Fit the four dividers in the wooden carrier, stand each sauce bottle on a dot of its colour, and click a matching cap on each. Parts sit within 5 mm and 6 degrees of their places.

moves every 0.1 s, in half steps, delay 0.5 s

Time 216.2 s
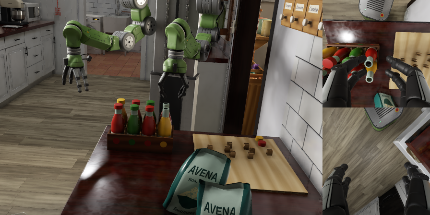C519 R399610622500600500569500428126t518426647i518574647m482574647r482426647e450562679 L516597566499600500600501496044t519530646i518470647m482470646r482530647e543562633

L606546514
L604546515
L604546515
L604548515
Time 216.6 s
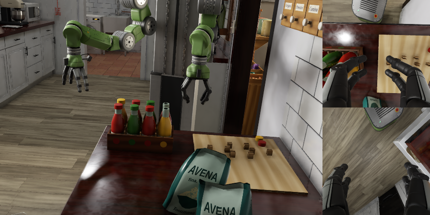C519 R399610622500600500569500428126t518426647i518574647m482574647r482426647e450562679 L540603569499600500600501496044t519530646i518470647m482470646r482530647e552565641

L604548515
L603546513
L603546513
L603546513
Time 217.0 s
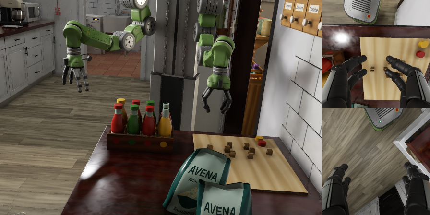C519 R399610622500600500569500428126t518426647i518574647m482574647r482426647e450562679 L562613571499600500600501496044t519530646i518470647m482470646r482530647e557571645

L601544514
L590540512
L577534510
L556524507
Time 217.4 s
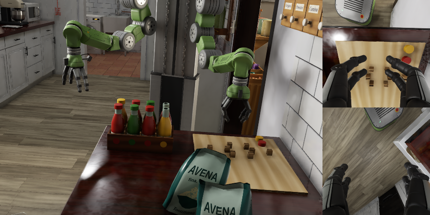C519 R400610622500600500569500428126t518426647i518574647m482574647r482426647e450562679 L584623574499600500600501496044t519530646i518470647m482470646r482530647e561575646

L535514507
L514504503
L504500502
hold
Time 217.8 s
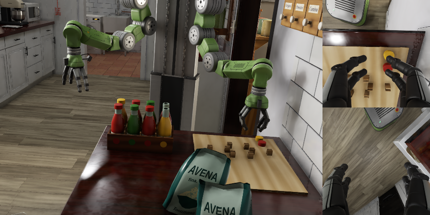C519 R400610622500600500569500428126t518426647i518574647m482574647r482426647e450562679 L603632576499600500600501496044t519530646i518470647m482470646r482530647e567577643

hold
hold
hold
L498498501
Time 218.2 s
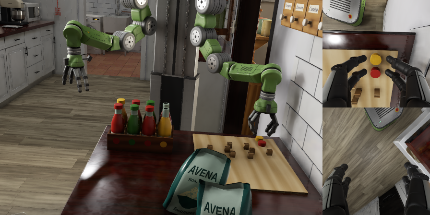C519 R400610622500600500569500428126t518426647i518574647m482574647r482426647e450562679 L613637578499600500600501496044t519530646i518470647m482470646r482530647e570577641

L497496502
hold
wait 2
L498508504t500495500i500505500m500505500r500494500
L498520504
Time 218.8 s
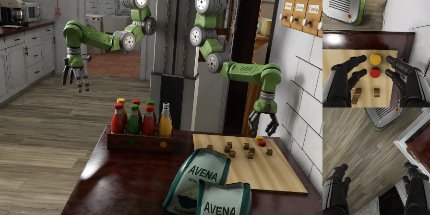C519 R400610622500600500569500428126t518426647i518574647m482574647r482426647e450562679 L613637577500600500600500496044t519530646i518470647m482470646r482530647e570577641

L498530504t500495500i500505500r500494500
L498534501t500495500i500505500m500504500r500494500
L498530501t500495500i500505500m500504500r500494500
L499522503t500495500i500505500m500504500r500494500
L499510503t500495500i500505500m500504500r500494500
